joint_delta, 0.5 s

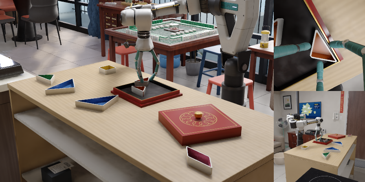R joints 79 35 -76 98 -99 101 25, 491 -86 44, -3 -3 -100, -81 -59 4, 46, tips 0 -28 198, 28 15 200, -24 16 199. Torso joints 369. Base. Camera 1428 1460 652, -47 -81 -35, -86 50 -1

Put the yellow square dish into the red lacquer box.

R551537493530549517506503t500497502i500500500m497500501
